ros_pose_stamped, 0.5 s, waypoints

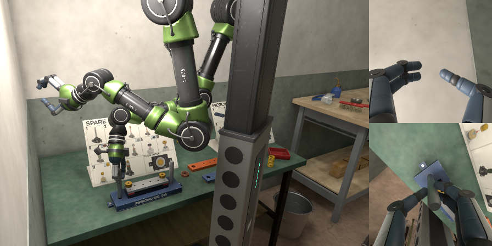R 295 230 905, 2 -6 -100, 50 -86 6, 9, tips 0 -12 144, 12 14 146, -12 13 146. L 511 357 1234, 96 29 4, 4 1 -100, 32, tips 0 25 129, 12 -24 131, -12 -24 131. Base. Camera -348 861 1489, 46 -81 -37, -86 -51 4
right_pose: {position: {x: 0.2951, y: 0.2299, z: 0.9053}, orientation: {x: 0.965, y: 0.260, z: 0.004, w: 0.030}}
right_gripper: {position: 0.0086}
right_thumb: {thumb_x: 0.0000, thumb_y: -0.0121, thumb_z: 0.1445}
right_index: {index_x: 0.0115, index_y: 0.0144, index_z: 0.1458}
right_middle: {middle_x: -0.0115, middle_y: 0.0128, middle_z: 0.1462}
left_pose: {position: {x: 0.5115, y: 0.3573, z: 1.2343}, orientation: {x: -0.557, y: 0.413, z: -0.428, w: 0.580}}
left_gripper: {position: 0.0318}
left_thumb: {thumb_x: 0.0000, thumb_y: 0.0251, thumb_z: 0.1294}
left_index: {index_x: 0.0115, index_y: -0.0238, index_z: 0.1306}
left_middle: {middle_x: -0.0115, middle_y: -0.0239, middle_z: 0.1309}
base: {forward: 0.0000, left: 0.0000, turn_left: 0.000}

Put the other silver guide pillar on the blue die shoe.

right_pose: {position: {x: 0.2956, y: 0.2292, z: 0.8959}, orientation: {x: 0.965, y: 0.260, z: 0.004, w: 0.030}}
right_gripper: {position: 0.0000}
right_thumb: {thumb_x: 0.0000, thumb_y: 0.0043, thumb_z: 0.1372}
right_index: {index_x: 0.0115, index_y: -0.0022, index_z: 0.1389}
right_middle: {middle_x: -0.0115, middle_y: -0.0027, middle_z: 0.1391}
left_pose: {position: {x: 0.5112, y: 0.3572, z: 1.2345}, orientation: {x: -0.556, y: 0.413, z: -0.428, w: 0.581}}
left_gripper: {position: 0.0319}
left_thumb: {thumb_x: 0.0000, thumb_y: 0.0247, thumb_z: 0.1292}
left_index: {index_x: 0.0115, index_y: -0.0236, index_z: 0.1305}
left_middle: {middle_x: -0.0115, middle_y: -0.0242, middle_z: 0.1308}
